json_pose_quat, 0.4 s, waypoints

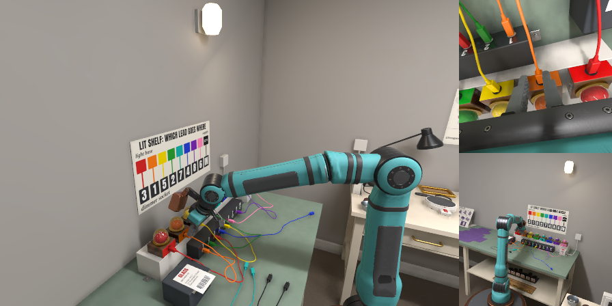R 635 335 128, 42 11 -90, -27 96 -1, 23. Camera 5 828 681, 64 -71 -29, -74 -67 1
{"arm": {"position": [0.635, 0.335, 0.128], "rotation": [0.224, -0.131, 0.965, 0.026], "gripper": 0.023}}

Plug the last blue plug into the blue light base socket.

{"arm": {"position": [0.573, 0.175, 0.128], "rotation": [0.224, 0.105, 0.969, -0.027], "gripper": 0.030}}
